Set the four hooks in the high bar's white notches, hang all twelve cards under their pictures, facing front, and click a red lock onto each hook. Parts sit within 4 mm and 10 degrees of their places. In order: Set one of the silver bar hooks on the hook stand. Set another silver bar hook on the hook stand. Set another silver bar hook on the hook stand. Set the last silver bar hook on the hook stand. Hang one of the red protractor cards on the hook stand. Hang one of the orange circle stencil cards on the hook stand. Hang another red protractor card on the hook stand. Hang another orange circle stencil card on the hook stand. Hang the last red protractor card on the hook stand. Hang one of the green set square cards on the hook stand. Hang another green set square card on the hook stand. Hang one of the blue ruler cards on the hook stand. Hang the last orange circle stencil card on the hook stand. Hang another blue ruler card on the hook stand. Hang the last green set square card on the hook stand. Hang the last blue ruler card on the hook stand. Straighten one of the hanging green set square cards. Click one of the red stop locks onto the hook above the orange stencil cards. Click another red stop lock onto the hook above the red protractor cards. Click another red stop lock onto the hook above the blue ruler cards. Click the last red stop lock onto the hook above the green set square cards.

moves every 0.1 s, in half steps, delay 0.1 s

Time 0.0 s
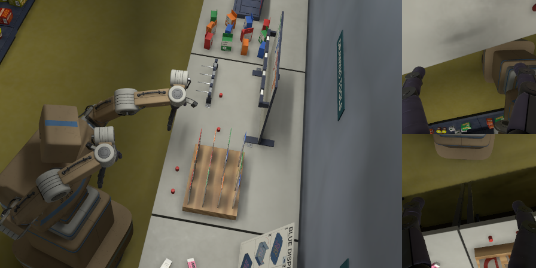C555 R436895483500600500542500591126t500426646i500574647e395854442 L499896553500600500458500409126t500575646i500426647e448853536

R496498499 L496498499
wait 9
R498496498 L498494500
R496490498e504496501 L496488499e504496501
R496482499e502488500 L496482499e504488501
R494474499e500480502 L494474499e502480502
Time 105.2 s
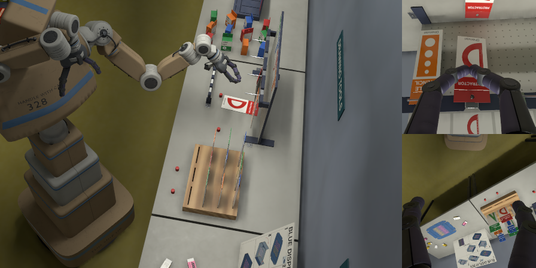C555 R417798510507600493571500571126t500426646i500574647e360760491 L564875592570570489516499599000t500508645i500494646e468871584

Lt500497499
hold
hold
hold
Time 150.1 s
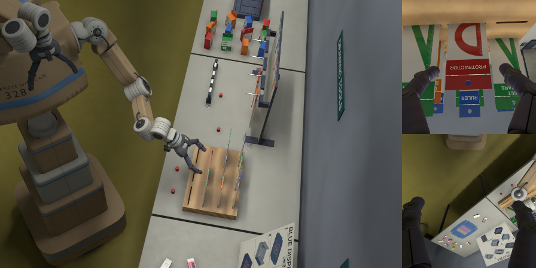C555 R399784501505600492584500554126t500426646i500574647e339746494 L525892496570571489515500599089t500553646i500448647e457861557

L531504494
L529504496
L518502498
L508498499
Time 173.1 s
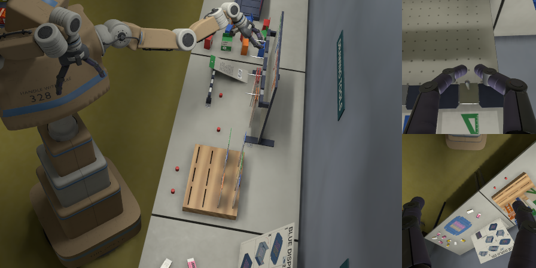C555 R421784498505600492584500555126t500426646i500574647e361746490 L593871643570570489515500599008t500515646i500490647e500833604

Lt500496500i500505500
Lt500495500
L490496501t500509500i500485500
L478496501t500522500i500472500
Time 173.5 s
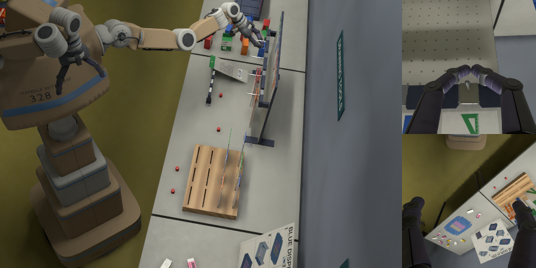C555 R421784498505600492584500555126t500426646i500574647e361746490 L593871643571570489515500599000t500511646i500495647e500833604

L461496505t500534500i500462500
L438496508t500535500i500462500
L422496512
L410498512i500485499
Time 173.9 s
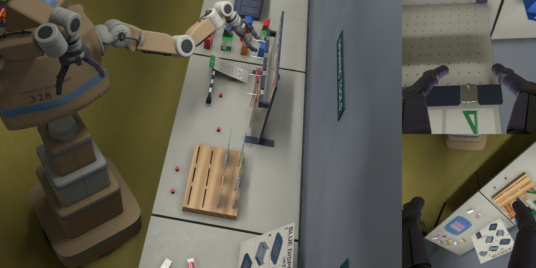C555 R421784498505600492584500555126t500426646i500574647e361746490 L584871644571570489515500599074t500547647i500456648e499839600

L414496513
L432498509
L459498507
L479498503
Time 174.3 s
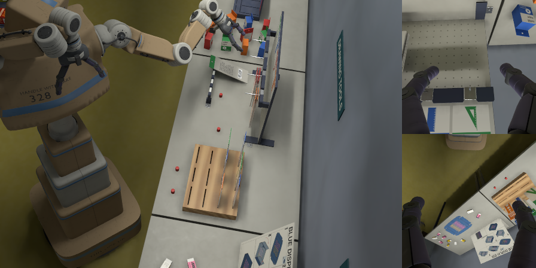C555 R421784498505600492584500555126t500426646i500574647e361746490 L569871646571570489515500599091t500554646i500447647e497845594

hold
hold
hold
R494502501 L496498501
R494514501e506520501 L496510501e499514508
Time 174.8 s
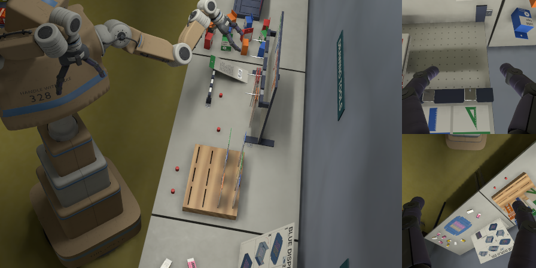C555 R421784498505600492584500555126t500426646i500574647e361746490 L568872646571570489515500599091t500554646i500447647e496846594

R496532501e506538501 L498528500e499532510
R496548501e506550501 L498546500e497546510
R496550499e506548503 L498548502e497546510
R494546499e504546501 L496544501e496544512
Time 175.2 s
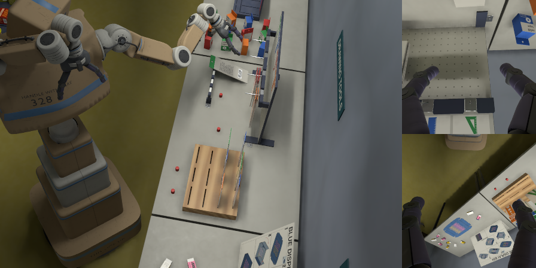C555 R421792498505600492584500555126t500426646i500574647e361752490 L568879646570570489515500599091t500554646i500447647e496851595

R494536501e504548501 L496534499e498540512
R494518501e506536499 L496516499e500526512
Re506518501
hold
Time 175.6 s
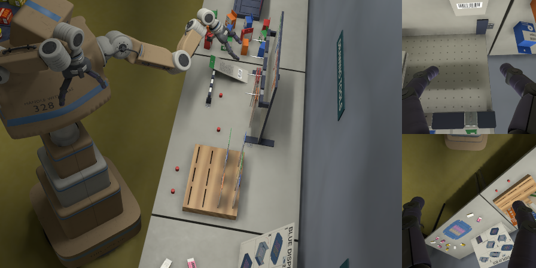C555 R421798498505600492584500555126t500426646i500574647e361760490 L568885646570570489515500599091t500554646i500447647e496859597

hold
R496500501 L496498499
hold
L490502501501500506500
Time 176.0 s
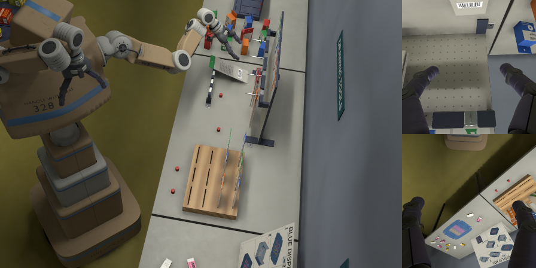C555 R421798498505600492584500555126t500426646i500574647e361760490 L568885646570570489515500599091t500554646i500447647e496859597

L480510501502500512500
L465522504503498525500
L455534504504498533500
L449540507505498539500
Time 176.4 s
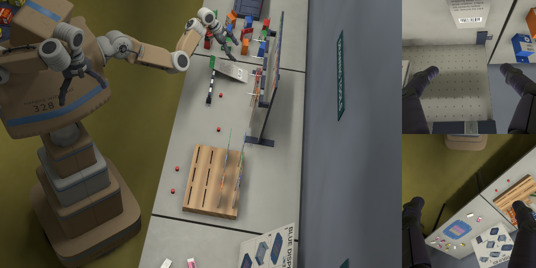C555 R421798498505600492584500555126t500426646i500574647e361760490 L563889647562578491514500599091t500554646i500447647e494861598

L447540507505498541500
L445542507505496543500
L445542505505496541500
L453536504506498535500
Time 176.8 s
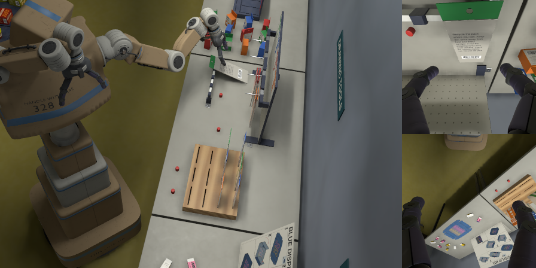C555 R421798498505600492584500555126t500426646i500574647e361760490 L552899648537593494512501599091t500554646i500447647e490864603

L465524504503500525500
L478512501502500514500
L490502501501500506500
hold
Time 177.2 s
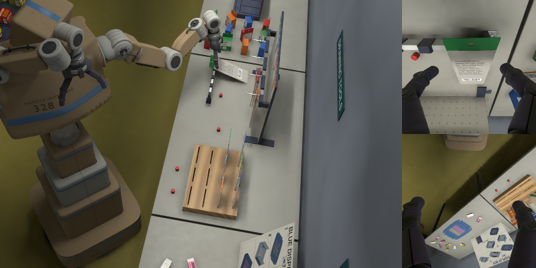C555 R421798498505600492584500555126t500426646i500574647e361760490 L546904649522598497511501599091t500554646i500447647e487865607

hold
L500504502
L502514502
L503524504502502500500
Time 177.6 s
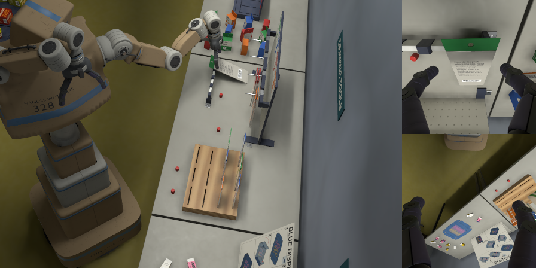C555 R421798498505600492584500555126t500426646i500574647e361760490 L546905649521598497511500599091t500554646i500447647e487865607

L505530505
L506532503
L504530501
L502520498502500498500
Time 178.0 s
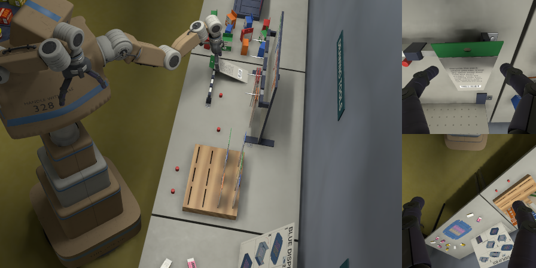C555 R421798498505600492584500555126t500426646i500574647e361760490 L548912650521598498512500599091t500554646i500447647e485866609

L500512500
L498504500
hold
hold
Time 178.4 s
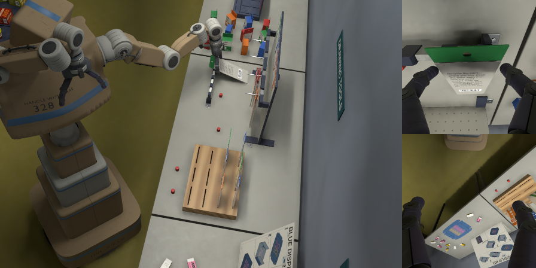C555 R421798498505600492584500555126t500426646i500574647e361760490 L549915650521598499512499599091t500554646i500447647e484866609

Lt500494500i500505500
hold
hold
Li500505500
Li500505500
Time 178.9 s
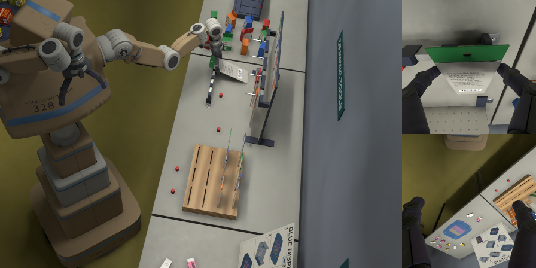C555 R421798498505600492584500555126t500426646i500574647e361760490 L549915650521598499512499599081t500549646i500451647e484866609

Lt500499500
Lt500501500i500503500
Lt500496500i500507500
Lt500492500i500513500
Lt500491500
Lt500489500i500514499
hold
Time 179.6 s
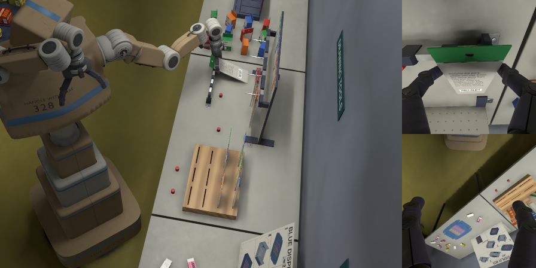C555 R421798498505600492584500555126t500426646i500574647e361760490 L549915650522598499512499599077t500548646i500455647e484866609

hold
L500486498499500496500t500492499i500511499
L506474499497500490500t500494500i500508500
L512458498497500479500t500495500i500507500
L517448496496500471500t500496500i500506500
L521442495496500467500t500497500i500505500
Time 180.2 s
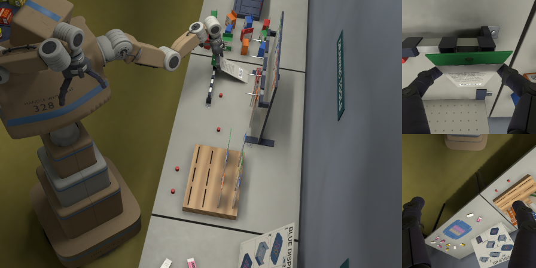C555 R421798498505600492584500555126t500426646i500574647e361760490 L551910649528596497512499599078t500549646i500454647e485867607

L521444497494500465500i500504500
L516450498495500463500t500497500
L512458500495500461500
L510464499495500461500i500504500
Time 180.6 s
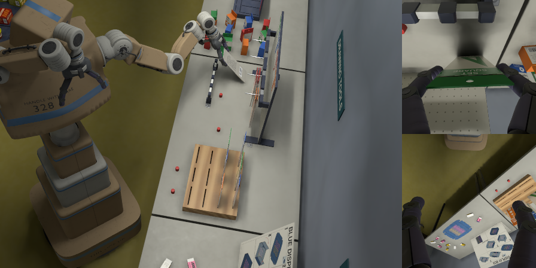C555 R421798498505600492584500555126t500426646i500574647e361760490 L556900649551586494512500599079t500549646i500454647e489867600

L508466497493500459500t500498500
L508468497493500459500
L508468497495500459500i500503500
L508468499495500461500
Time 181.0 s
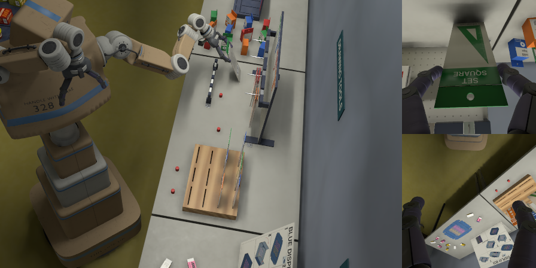C555 R421798498505600492584500555126t500426646i500574647e361760490 L559893648573567491512500599079t500549646i500454647e495862593

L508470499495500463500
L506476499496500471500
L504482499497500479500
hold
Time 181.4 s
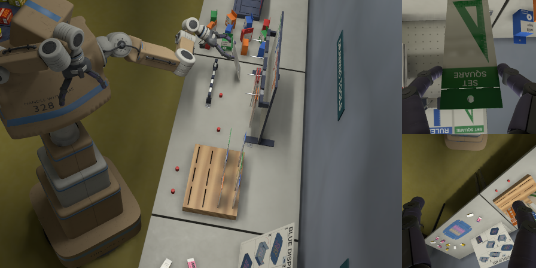C555 R421798498505600492584500555126t500426646i500574647e361760490 L562887648588546489512500599079t500549646i500454647e501853592

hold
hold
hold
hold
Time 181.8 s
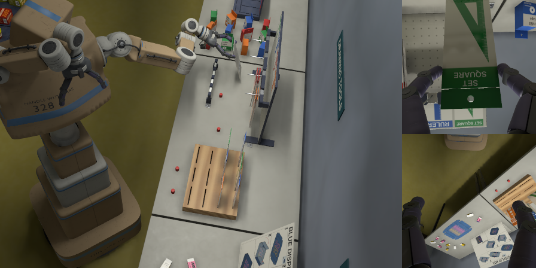C555 R421798498505600492584500555126t500426646i500574647e361760490 L562886648590543489512500599079t500549646i500454647e502852592

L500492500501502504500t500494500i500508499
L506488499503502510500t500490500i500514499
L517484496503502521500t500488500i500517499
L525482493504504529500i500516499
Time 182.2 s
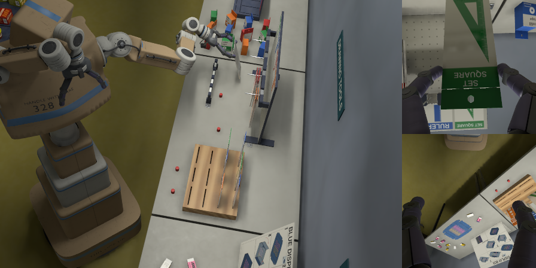C555 R421798498505600492584500555126t500426646i500574647e361760490 L563885648588546489513500599078t500549646i500454647e501853592

L529480492506504533500t500488500
L527480491506504533500t500488499
L521484493505502525500
L512488498502502516500
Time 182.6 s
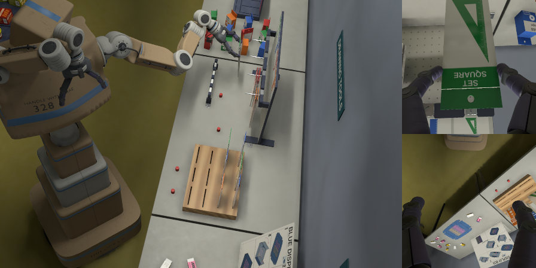C555 R421798498505600492584500555126t500426646i500574647e361760490 L569883646575565488516500599077t500548646i500455647e497858595

L504492499
hold
hold
hold
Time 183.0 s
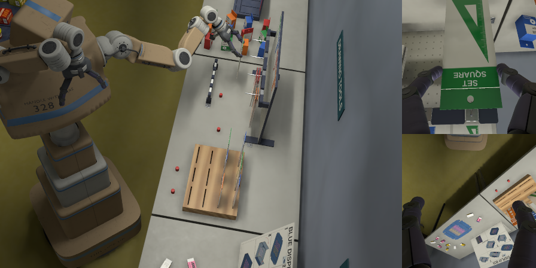C555 R421798498505600492584500555126t500426646i500574647e361760490 L571882645570571488516500599077t500548646i500454647e497858598

L500490500
L504482499
L510472497502500500500
L514468498
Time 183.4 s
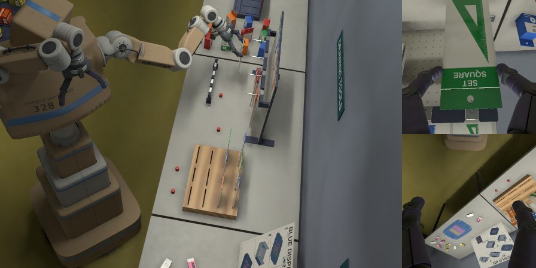C555 R421798498505600492584500555126t500426646i500574647e361760490 L571881645570570488516500599077t500548646i500454647e497857598

L512472498
L508478499
L506486499
L510492497
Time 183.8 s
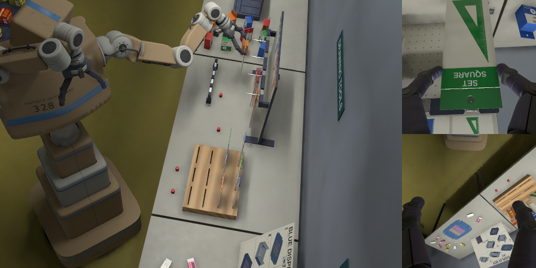C555 R421798498505600492584500555126t500426646i500574647e361760490 L575876645570571489516499599077t500548646i500454647e498854600

L519496494
L529496496
L541494493
L547494492
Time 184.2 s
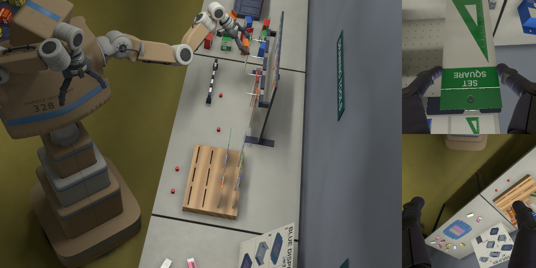C555 R421798498505600492584500555126t500426646i500574647e361760490 L579876644570571489517499599077t500548646i500454647e498853602

L550494490
L545494492
L529494494
L514496498
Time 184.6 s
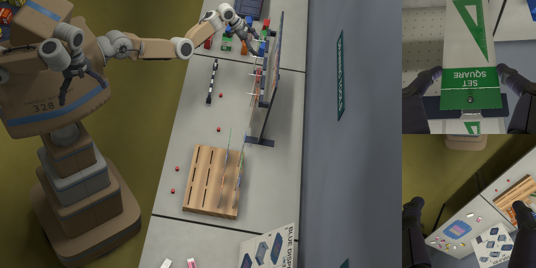C555 R421798498505600492584500555126t500426646i500574647e361760490 L590875642569571489517499599077t500548646i500454647e499847607

hold
L498494500
hold
L496496499500500500500
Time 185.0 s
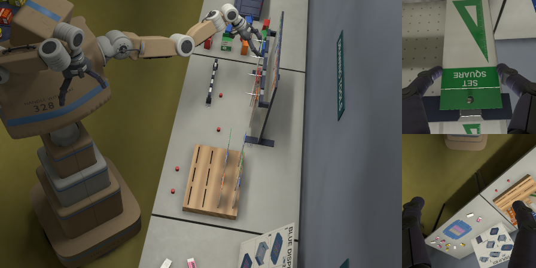C555 R421798498505600492584500555126t500426646i500574647e361760490 L592875642570571489516499599077t500548646i500454647e499845608

L496496499
hold
hold
hold
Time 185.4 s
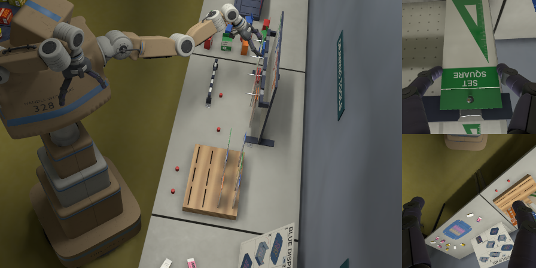C555 R421798498505600492584500555126t500426646i500574647e361760490 L592875642570571489516499599077t500548646i500454647e499845608

L494496497
hold
hold
L496494499
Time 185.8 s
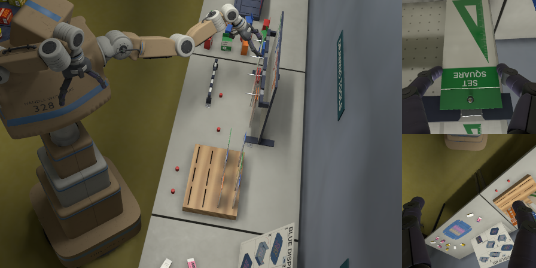C555 R421798498505600492584500555126t500426646i500574647e361760490 L592875642570571489516499599077t500548646i500454647e499846608

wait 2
Lt500494500i500509500
Lt500499500i500500501
Lt500502500i500498500
Lt500504500i500496500
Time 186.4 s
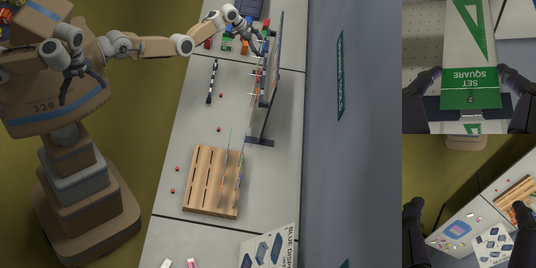C555 R421798498505600492584500555126t500426646i500574647e361760490 L592875642570571489516499599078t500548646i500453647e499845608

Lt500507500i500494499
hold
L494496499t500503500
hold
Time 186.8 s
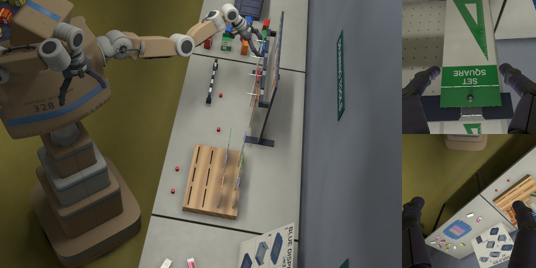C555 R421798498505600492584500555126t500426646i500574647e361760490 L592875642570571489516499599089t500554646i500448647e499845608

Lt500499500
hold
L488496500
L475494503
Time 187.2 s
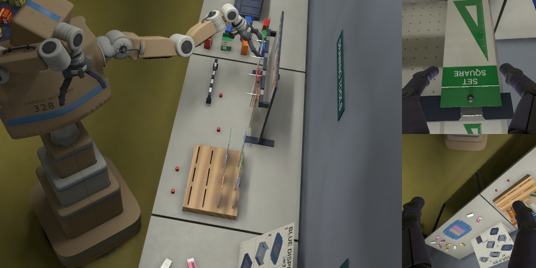C555 R421798498505600492584500555126t500426646i500574647e361760490 L592875642570571489516499599091t500554646i500447646e499846608

L453494502
L429496501
L418496481
L426496448
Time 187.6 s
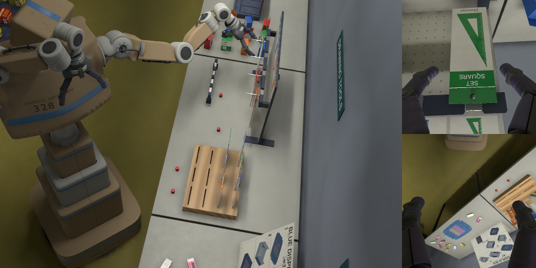C555 R421798498505600492584500555126t500426646i500574647e361760490 L582875642570571489516499599091t500554646i500447646e498852603

L438496417
L451494397
L456494387
L456494385e482522391
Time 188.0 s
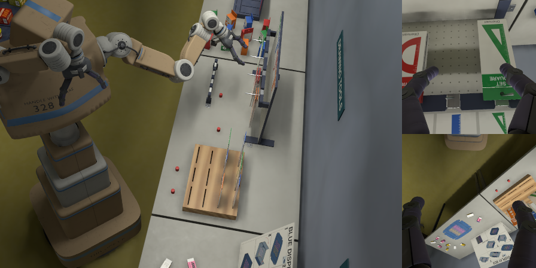C555 R421798497505600492584500555126t500426646i500574647e361760490 L570874625570571490516499599091t500554646i500447646e499858583

L456494385
L456492387
L456492385
L458494386
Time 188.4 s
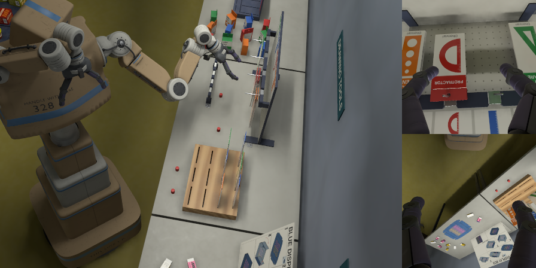C555 R421798498505600492584500555126t500426646i500574647e361760490 L562874602570571490516499599091t500554646i500447646e494863561

L458494386
L458494388
L456494385
L456494385
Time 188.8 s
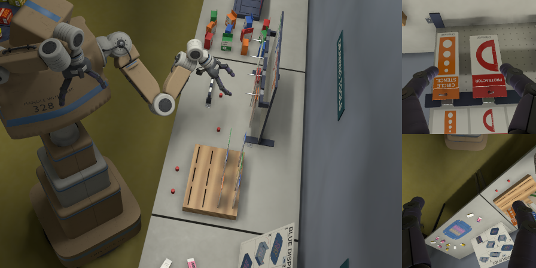C555 R421798498505600492584500555126t500426646i500574647e361760490 L554873579570571490516499599091t500554646i500447646e482869546

L456494385e435530475
L458494386496502499500
L459494384
L458494386
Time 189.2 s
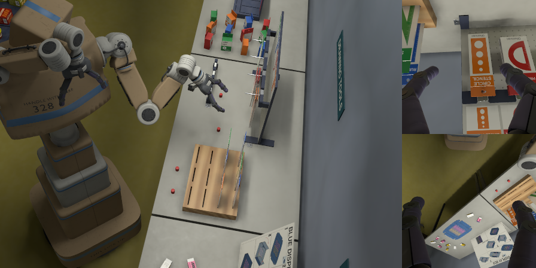C555 R421798498505600492584500555126t500426646i500574647e361760490 L546872556570571490515499599091t500554646i500447646e468875541

L458496386
L463500384
L480514392
L501532401e529512544
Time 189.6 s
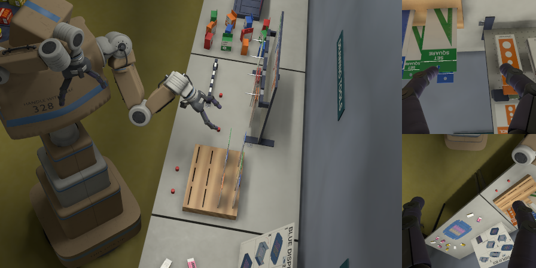C555 R421798498505600492584500555126t500426646i500574647e361760490 L539872533570570490515499599091t500554646i500447646e462879543

L515544419e544510562
L517542444e548504563
L510526469e535500543
L502512486
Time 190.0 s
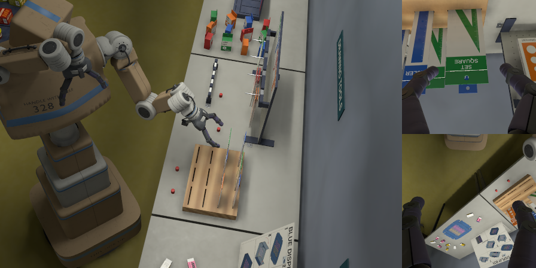C555 R421798498505600492584500555126t500426646i500574647e361760491 L542880519570570490515499599091t500554646i500447646e469881553

hold
hold
L498498500500500500500
hold
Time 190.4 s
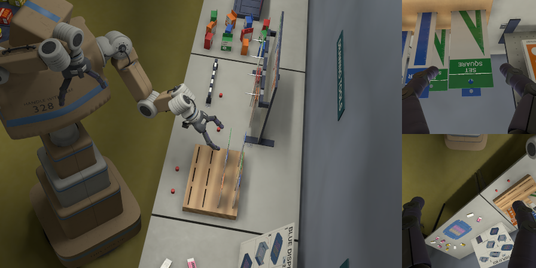C555 R420798498505600492584500555126t500426646i500574647e361760490 L542881518570571489516500599091t500554646i500447646e470881556

hold
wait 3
L498496504
hold
hold
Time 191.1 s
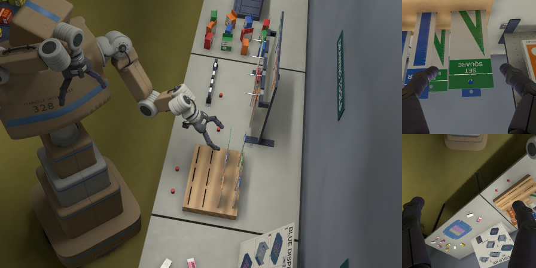C555 R421798498505600492584500555126t500426646i500574647e361760490 L542882518570571489516500599091t500554646i500447646e471881556

hold
L506500501
L516502500
L529506498
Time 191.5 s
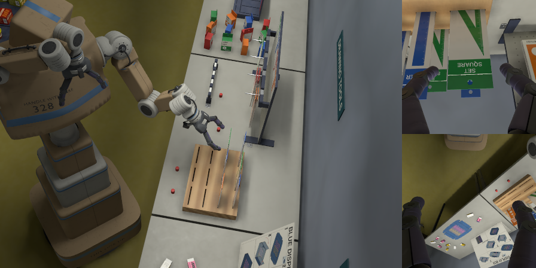C555 R421798498505600492584500555126t500426646i500574647e361760490 L543882518570571489516500599091t500554646i500447646e471881557

L535506496
L531506498
L520502499
hold
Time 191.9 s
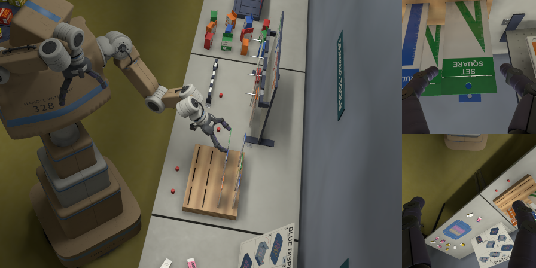C555 R421798498505600492584500555126t500426646i500574647e361760490 L550884517570571489516500599091t500554646i500447646e478878561

hold
hold
Lt500495500i500506500
L498496500
hold
